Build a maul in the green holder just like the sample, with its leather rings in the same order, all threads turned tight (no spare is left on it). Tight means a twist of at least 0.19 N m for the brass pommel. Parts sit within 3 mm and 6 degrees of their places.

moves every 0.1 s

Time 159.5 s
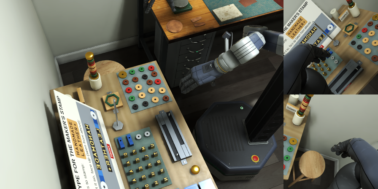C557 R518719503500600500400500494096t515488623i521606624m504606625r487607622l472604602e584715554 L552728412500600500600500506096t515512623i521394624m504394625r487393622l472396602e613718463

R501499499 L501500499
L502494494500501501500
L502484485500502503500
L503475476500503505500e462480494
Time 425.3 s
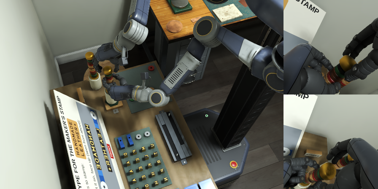C557 R465732431500600500400500510047t514516624i524578625m507578626r490541562l478540556e498673507 L466745430451526583586500550014t516473624i516434625m506455563r490458556l478458551e560689442

R501499499500499500500l500500503
R501499499500491500500r500500502l500500502e503495508
R501500500500480500500r500500502l501499502
R502500501500470500500l501499502
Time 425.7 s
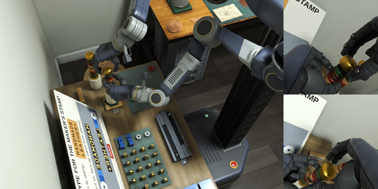C557 R465733431500600500401500489046t515516624i524578625m507578626r490541565l479539558e499672511 L466745430451526583586500550014t516473624i516434625m506455563r490458556l478458551e560689442

R502499501500464500500r500500502e514501531
R502499500500467500500
R501499499499474501500t500503500i500497500m500496499
R501499498499485501500t500505500i500496500m500494499
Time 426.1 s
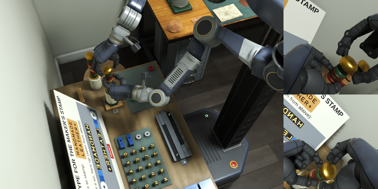C557 R465732431499600500415500448043t515518624i524576625m506576625r490541566l479539559e504673522 L466745430451526583586500550014t516473624i516434625m506455563r490458556l478458551e560689442

Rm500495500
Rt500504500i500496500m500496500
R501499500t500503500m500496500
Rt500503500i500497500m500495500
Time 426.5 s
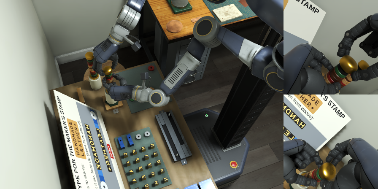C557 R465732431499600500416500446033t515522624i524572625m506570625r490541566l479539559e505673523 L466745430451526583586500550014t516473624i516434625m506455563r490458556l478458551e560689442

Rt500504500i500497500m500496500
Rt500499500i500497500m500501500
Ri500497501m500501500
Ri500497501
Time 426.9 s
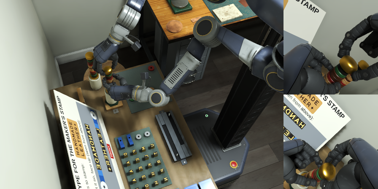C557 R465732431499600500416499446033t515521624i524569626m507570625r490541566l479539559e505673523 L466745430451526583586500550014t516473624i516434625m506455563r490458556l478458551e560689442

Ri500496500
Rt501511498i500496498m500495498r500500499
Rt502520495i499492497m499491497r500500497l500500498
Rt501517496i499493498m499493498l501500497
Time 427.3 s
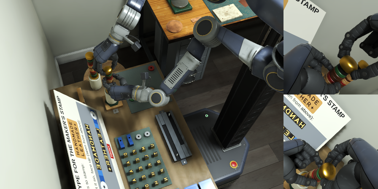C557 R465732431500600500416500446028t515524624i524567625m506568625r490541564l479539558e505673523 L466745430451526583586500550014t516473624i516434625m506455563r490458556l478458551e560689442

Rt501518496i499491498m500492498r500500497
R502499499500505500500t501521494i498489497m500490497r500500497l501501497e498495495
R502499500500511500500t502523493i498488496
R502499500500514500500t502524493i498487496m499488496r500500497l500500498
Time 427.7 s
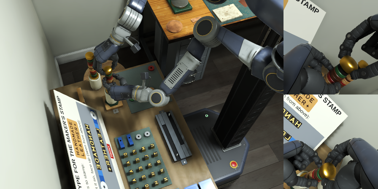C557 R465732431500600500410500456027t513525624i524567625m506568625r490541561l479540555e504672521 L466745430451526583586500550014t516473624i516434625m506455563r490458556l478458551e560690442

R501499499500515500500r500500497l500500498
R501499499500515500500t506527491i498486496m500486495l500500498
R501499500500515500500t508530489i498485495m500485494r499501497l500501498
R501499500501515500500t510534487i497484495m500483493
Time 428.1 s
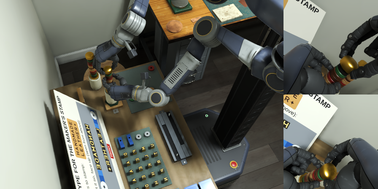C557 R465732431500600499403500476025t509526623i525565625m507568625r490541558l479540552e502673517 L466745430451526583586500550014t516473624i516434625m506455563r490458556l478458551e560689442

R501499500501515500500t512533488l500501499e493497485
R501499500500515500500r500501499l500501499
R502499500500516500500t516533487
R502499500501516500500
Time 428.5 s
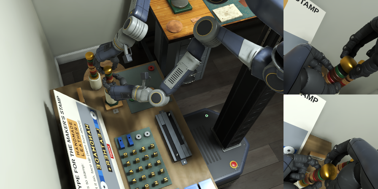C557 R465732431500600499400500498025t506526623i525564625m507568625r490542557l478541551e499673511 L466745430451526583586500550014t516473624i516434625m506455563r490458556l478458551e560689442

R501499500501515500500t517534487m498482493r500501499 Lt504466486i505534485r499499500
R501499501500510500500t519534487l500501500
Rt521534487m498481492
Rt523534487i496486495
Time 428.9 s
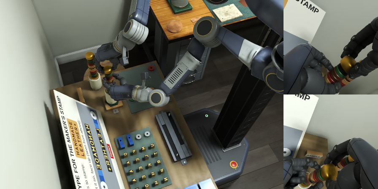C557 R465732431499600499400499508024t505526623i525564624m507568625r490543556l478542551e498673508 L466745430451526584586500550014t516473624i516434625m506455563r490457556l478458551e560689442

hold
Rt517529491i497488496m499484494
R502499501501502499500t508511498i499495499m499494498
Rt499500500i500501500m500501500
Rt500498500i500502500m500502500
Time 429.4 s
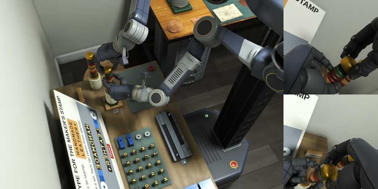C557 R465732431500600500400500509028t504525623i526565625m507570625r490543556l478542551e498673507 L466745430452526584586500550014t516473624i516434625m506455563r490457556l478458551e560689442

Rt500497500i499503500m500503500
Rt500497500i499503500m500504500
Rt504489500i500511500m500510500r500498503l500500502
Rt507490501i500514500m500507500r500498506l501498505
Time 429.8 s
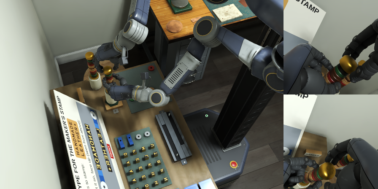C557 R465732432500600500400500510043t507517623i525574625m507577625r490542558l478542552e498673507 L466745430451526583586500550014t516473624i516434625m506455563r490457556l478458551e560689442

Rt508494501i499510500r500499504l501497505
R501499499t506499501i498503500r500500502l501498505
R501498499500499500500t503498500i499501500m500502500r500500502l500500503 Lt502473490i504528489
R502489499500493500500t502493500i499506500m500507500l500500502e502491505 Lt501489497i501511497
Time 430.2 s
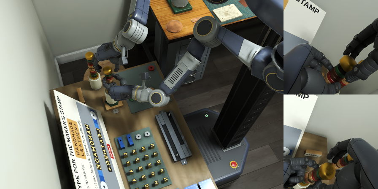C557 R465732431500600500400500508052t514513624i524581625m507580625r490541562l479540558e498673507 L466745430451526583586500550014t516473624i517434626m506455563r490457556l478458551e560689442

R502478500500486501500r500500502l500500502 Lt500501500i500499500
R506473506500481501500r500500502 Lt500502500i499498500
R511474515500478500500r500500502 Lt500503500i500498500
R518481529500476499500r500500502 Lt500504500i500497500
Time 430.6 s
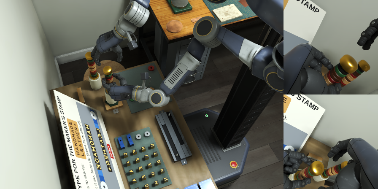C557 R468721436500600500402500478064t515507624i523586625m507586625r490541564l478540559e502668518 L466745430451526583586500550019t516476624i516430626m506455563r490457556l478458551e560689442

R525489540500475500500e540498557 Lt499510500i500489500m500501504r500500503l500501501
R530493545499475500500r500499501e551503559 Lt499517500i499481499m500502507r500501504l501502505
R530493545500476499500e557505555 L502498498t499514500i499487499m500502508r501504505l500501504
R525494538500479500500 L507495489m500500506r500502505l500501503
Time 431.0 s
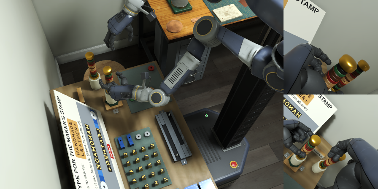C557 R479718456500600500417500445064t515507624i523586625m507586625r490540566l478540559e523668543 L466745430451526584586500550042t515492624i515414625m506457571r490460561l478460555e560689442

R520496529500484500500 L513493477t500502500m500499504r500499504l501502503
R512497515500490499500 L517490468r500499503
R505499504 L520489464m500500502r500500502l501501502e493500494
L521489463l500500501e491500492
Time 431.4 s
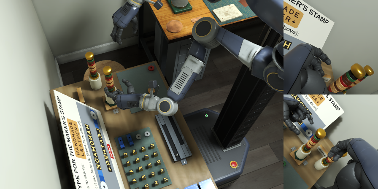C557 R483717462500600500424500435064t515507624i523586625m507586625r490540566l478540559e535671551 L474741416451526583586500551043t515493624i515414625m506456574r490459565l479462558e558690440

L521489464r500501501l500499501
L520490468
L517491474r500500501l500499501
L511494484
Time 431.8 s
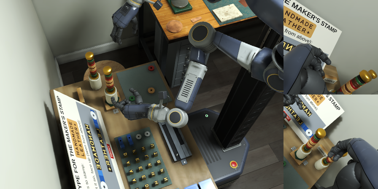C557 R483717462500600500424500435064t515507624i523586625m507586625r490540566l478540559e535671551 L481737404451526583586500551043t515493624i515414625m506457574r490460566l479461559e555692437

hold
hold
hold
hold
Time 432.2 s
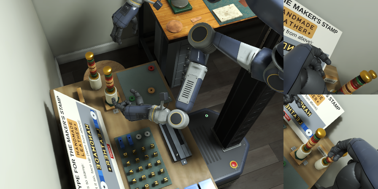C557 R483717462500600500424500435064t515507624i523586625m507586625r490540566l478540559e535671551 L482737403451526583586500550043t515493624i515414625m506457574r490460566l478461559e555692436

hold
hold
hold
hold
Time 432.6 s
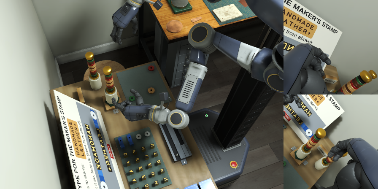C557 R483717462500600500424500435064t515507624i523586625m507586625r490540566l478540559e535671551 L482737403451526583586500550043t515493624i515414625m506457574r490460566l478461559e555692436

hold
hold
hold
hold
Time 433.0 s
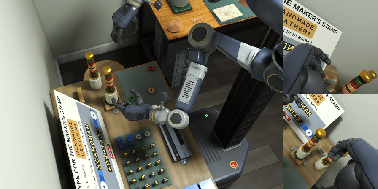C557 R483717462500600500424500435064t515507624i523586625m507586625r490540566l478540559e535671551 L482737403451526583586500550043t515493624i515414625m506457574r490460566l478461559e555692436

done
